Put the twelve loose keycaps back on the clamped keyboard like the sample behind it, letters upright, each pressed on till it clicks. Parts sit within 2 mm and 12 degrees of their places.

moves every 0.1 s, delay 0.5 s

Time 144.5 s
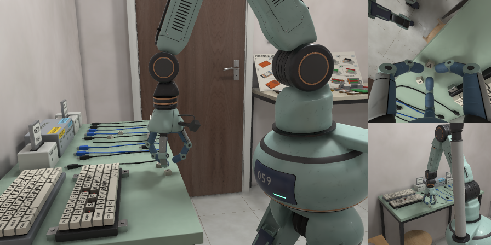C513 R490575439500600500408500461027t500478633i518510633m482511633e530435440

R499513499
R500511500
R500509500
R500506500t500506500i495497500m504497500
R500504500
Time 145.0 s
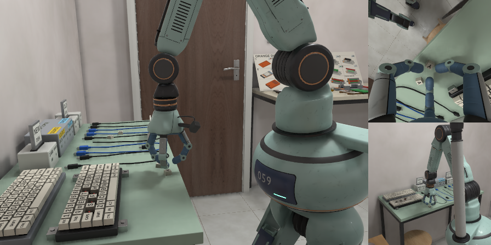C513 R490577438500600500408500461027t500478633i518510633m482511633e529436440

Rm505497500
Rt500504500i495497500m505498500
Rt500499500i499499499m501500499
Rt500501498i496498497m503498497
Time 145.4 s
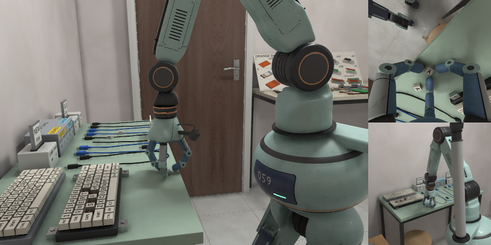C513 R490581438500600500408500461027t500478633i518510633m482511633e525438439

hold
Ri497499498
Rm503499498
R499499499
